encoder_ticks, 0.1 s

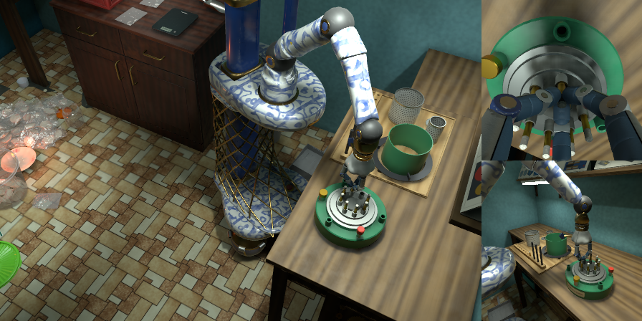R joints 0 37 -14 99 12 45 -51, 539 -83 144, 2 0 -100, 85 53 2, 3, tips 0 -9 146, 8 5 146, -9 5 146. Torso joints 588. Base. Camera 1014 -939 1340, -51 40 -76, 62 78 0
2045,2465,1892,3176,2187,2556,1466,3,0,-9,146,8,5,146,-9,5,146,588,0,0,2048

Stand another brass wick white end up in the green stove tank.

2045,2466,1892,3176,2187,2556,1467,4,0,-11,146,9,5,146,-10,5,146,588,0,0,2048
